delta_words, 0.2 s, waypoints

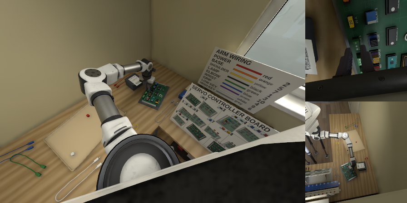R -42 626 575, 0 100 0, 92 0 -40, 18. Base. Head -15 55. Camera 688, 0 82 57, 100 0 0

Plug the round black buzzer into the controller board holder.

R left 23 up 8 near 26 ccw 7 open 8 B500500500
